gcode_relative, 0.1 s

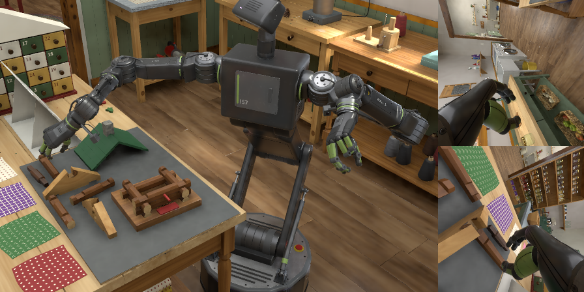R 492 -602 111, -23 -45 -86, 90 -44 -1, 31, tips 15 24 124, 23 70 126, 6 70 125, -10 40 66, -22 39 59. L 444 394 311, 35 61 -71, -86 50 0, 35, tips 15 -22 124, 24 -72 126, 6 -72 125, -10 -40 66, -21 -39 59. Base. Camera 1560 492 1049, -77 -34 -54, -40 92 0

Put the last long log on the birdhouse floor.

T1 G91 G1 X-1.7 Y-11.8 Z-6.4 A-0.2 B0.3 C-0.9 S31.4
T2 G91 G1 X0.0 Y0.0 Z0.0 A0.0 B0.0 C0.0 S34.9
